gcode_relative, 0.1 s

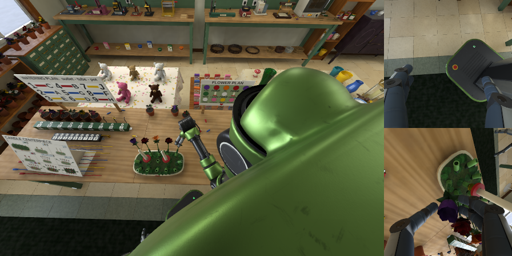R 441 -250 1020, 9 43 -90, -31 87 38, 37, tips 0 -28 145, 12 27 146, -12 26 146. L 160 231 706, 30 -34 -89, -78 -62 -3, 126, tips 0 75 145, 12 -74 147, -12 -74 147. Base. Head -42 57. Camera 108 -54 1810, 39 -36 -85, -67 -75 1

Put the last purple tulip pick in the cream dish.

T1 G91 G1 X0.0 Y0.0 Z0.0 A0.0 B0.0 C0.0 S43.0
T1 M100 (thumb) 0.0 -2.7 -0.3
T1 M100 (index) 0.0 2.7 0.0
T1 M100 (middle) 0.0 2.8 0.0
